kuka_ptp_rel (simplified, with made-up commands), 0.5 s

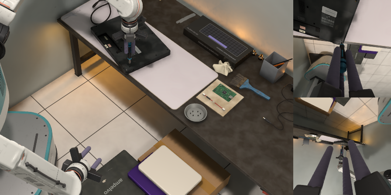R joints 157 27 -13 131 72 -52 -9, 473 -185 160, 22 79 -57, -70 -28 -66, 48. L joints 144 45 20 101 -36 -73 -70, 589 369 141, 0 -1 -100, 91 -42 0, 17. Torso joints 314. Camera 648 -1043 1582, 1 62 -78, 100 2 3

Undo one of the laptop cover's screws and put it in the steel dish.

R: PTP_REL {A1 -0.12, A2 0.05, A3 0.03, A4 -0.02, A5 0.03, A6 0.06, A7 -0.13}
L: PTP_REL {A1 -1.48, A2 0.66, A3 0.44, A4 0.19, A5 -1.73, A6 1.05, A7 0.28}
L: GRIP(0.3)
